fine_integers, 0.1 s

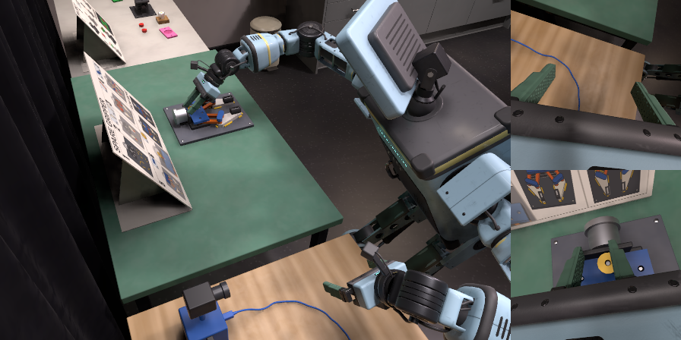R 668 -498 78, 71 13 -69, 18 -98 0, 36. L 415 308 160, 18 -68 -71, -97 -26 0, 110. Base. Camera 741 710 938, -18 -69 -70, -97 24 1
66765,-49810,7758,-28138,-2553,-11964,3602,41456,30766,15952,20153,-15439,8262,11000,0,0,0

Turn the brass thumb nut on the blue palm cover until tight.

64768,-50156,6976,-28251,-2424,-11634,3583,41420,30733,16021,20157,-15447,8265,11000,16,-20,-16
